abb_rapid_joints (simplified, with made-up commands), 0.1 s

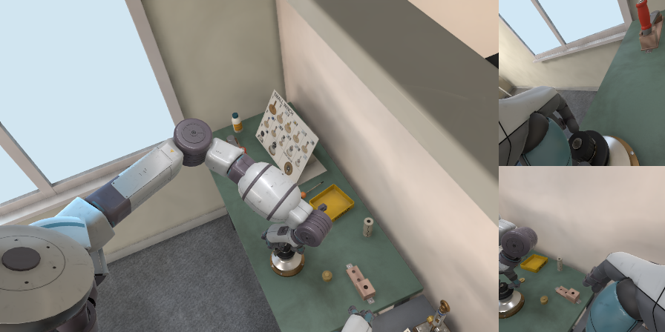R joints 48 57 -21 125 73 -70 40, 595 -194 316, -12 45 -88, 97 26 0, 119, tips 21 -14 152, 30 130 154, 6 130 155. L joints 104 31 -110 92 97 -104 -163, 619 183 105, -1 1 -100, 72 -70 -2, 31, tips 24 -23 133, 24 -92 135, 9 -55 87. Torso joints 513. Camera 399 -511 1438, 15 62 -77, 90 -40 -15
T_ROB_R: MoveAbsJ [48.0,57.3,-21.5,125.1,73.4,-70.2,40.3], v10, fine, tool0;
T_ROB_R: g_MoveTo 119.0;
T_ROB_R: Set_thumb [21.3,-13.6,151.9];
T_ROB_R: Set_index [29.9,129.6,153.6];
T_ROB_R: Set_middle [5.8,130.3,154.5];
T_ROB_L: MoveAbsJ [104.0,31.0,-110.3,91.8,96.7,-104.0,-162.6], v10, fine, tool0;
T_ROB_L: g_MoveTo 30.6;
T_ROB_L: Set_thumb [24.2,-22.6,133.4];
T_ROB_L: Set_index [24.5,-92.2,135.0];
T_ROB_L: Set_middle [8.8,-55.1,86.8];
Set_torso [512.9];

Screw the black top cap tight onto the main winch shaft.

T_ROB_R: MoveAbsJ [47.9,57.2,-21.6,125.0,73.3,-70.2,40.3], v10, fine, tool0;
T_ROB_R: Set_thumb [21.2,-13.5,151.9];
T_ROB_L: MoveAbsJ [102.7,31.5,-108.5,89.3,101.0,-103.4,-155.9], v100, fine, tool0;
T_ROB_L: g_MoveTo 29.4;
T_ROB_L: Set_thumb [24.0,-23.6,133.1];
T_ROB_L: Set_index [24.3,-91.6,134.9];
T_ROB_L: Set_middle [8.8,-54.0,92.4];
